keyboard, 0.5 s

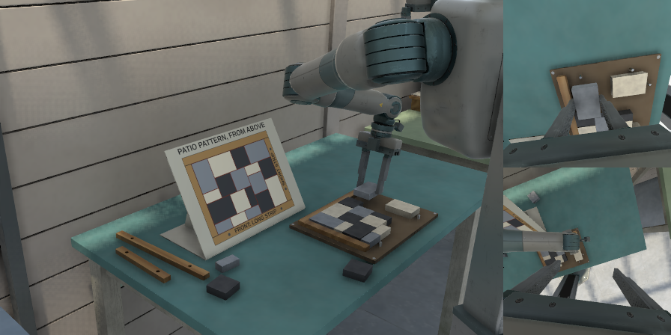R 497 270 1554, 0 100 0, 94 0 35, 128. L 376 684 1531, -14 98 -15, 74 1 -68, 57. Base. Camera 1628, 0 38 93, 100 -1 0

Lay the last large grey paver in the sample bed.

L> a3 f28 s1 x10
